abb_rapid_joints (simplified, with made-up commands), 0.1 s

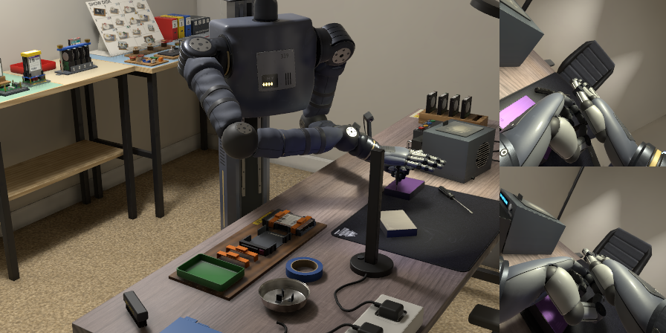R joints 63 4 -94 92 15 -35 65, 447 246 59, 12 44 -89, 54 73 43, 28, tips 55 104 75, 26 141 101, 4 153 102, -18 145 97, -40 123 85. L joints -30 4 -3 128 -34 -18 124, 452 210 89, 85 -52 -11, -52 -85 5, 0, tips 18 -36 106, 19 -53 107, 7 -45 63, -10 -43 56, -22 -42 51. Torso joints 623. Base. Camera 1901 -928 798, -84 40 -36, 43 90 -1
T_ROB_R: MoveAbsJ [62.7,4.5,-94.3,92.2,15.2,-34.7,64.6], v10, fine, tool0;
T_ROB_R: g_MoveTo 28.2;
T_ROB_R: Set_thumb [55.3,103.8,74.8];
T_ROB_R: Set_index [26.3,140.6,100.6];
T_ROB_R: Set_middle [4.2,153.3,101.7];
T_ROB_R: Set_ring [-17.6,144.7,97.4];
T_ROB_R: Set_little [-40.2,123.1,85.1];
T_ROB_L: MoveAbsJ [-29.9,3.8,-2.7,127.8,-33.6,-17.6,124.1], v10, fine, tool0;
T_ROB_L: g_MoveTo 0.0;
T_ROB_L: Set_thumb [17.8,-35.8,105.9];
T_ROB_L: Set_index [19.0,-53.3,107.0];
T_ROB_L: Set_middle [6.6,-45.1,62.6];
T_ROB_L: Set_ring [-10.4,-43.3,55.6];
T_ROB_L: Set_little [-21.9,-42.0,50.8];
Set_torso [623.5];
Set_base [0.0,0.0,0.0];

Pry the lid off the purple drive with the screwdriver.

T_ROB_R: MoveAbsJ [61.1,4.9,-93.8,91.3,14.1,-32.6,65.1], v80, fine, tool0;
T_ROB_R: g_MoveTo 28.3;
T_ROB_R: Set_thumb [55.2,103.4,74.0];
T_ROB_R: Set_index [27.2,143.0,97.4];
T_ROB_R: Set_middle [4.7,152.9,101.5];
T_ROB_R: Set_ring [-17.5,144.9,97.3];
T_ROB_R: Set_little [-40.2,122.3,84.7];
T_ROB_L: MoveAbsJ [-29.4,4.8,-3.4,128.1,-33.3,-19.8,123.3], v40, fine, tool0;
T_ROB_L: g_MoveTo 0.6;
T_ROB_L: Set_thumb [17.4,-42.8,102.3];
T_ROB_L: Set_index [20.5,-46.9,102.6];
T_ROB_L: Set_middle [6.6,-44.7,63.0];
T_ROB_L: Set_ring [-10.2,-42.8,55.7];
T_ROB_L: Set_little [-21.5,-41.9,50.8];
Set_base [0.1,0.0,0.0];
